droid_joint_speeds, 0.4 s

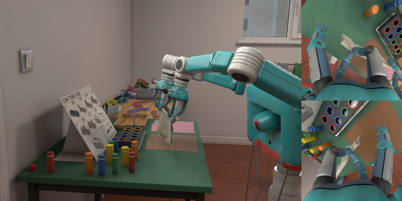R joints 99 55 -67 89 92 -91 -117, 557 -197 195, 24 3 -97, -96 13 -23, 0, tips 0 -10 120, 75 0 122, 0 1 118, -75 0 122. L joints 124 27 -95 73 -68 77 61, 524 -10 193, 23 -1 -97, 97 -12 23, 0, tips 0 10 120, 75 0 121, 0 -2 118, -75 0 122. Torso joints 312. Base. Camera 715 1148 481, -8 -98 -19, -100 8 1

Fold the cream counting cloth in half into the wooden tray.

[-0.03, 0.06, 0.02, 0.02, 0.00, 0.02, -0.09, 1.00, 0.000, 0.000, 0.000, 0.000, 0.000, 0.000, 0.000, 0.000, 0.000, 0.000, 0.000, 0.000, 0.02, -0.05, 0.00, 0.00, -0.02, -0.03, 0.09, 1.00, 0.000, 0.000, 0.000, 0.000, 0.000, 0.000, 0.000, 0.000, 0.000, 0.000, 0.000, 0.000, 0.000, 0.000, 0.000, 0.000]
